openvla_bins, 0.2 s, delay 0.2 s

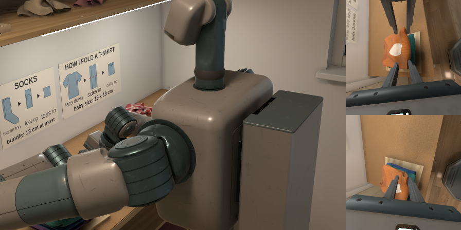R -253 210 1508, -42 74 53, 73 62 -28, 34. L -323 253 1404, -18 54 82, 80 57 -19, 34. Base. Camera 892, -1 -93 -37

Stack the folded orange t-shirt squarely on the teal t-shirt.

126 111 123 122 127 114 67 127 112 122 122 129 117 67 128 128 128
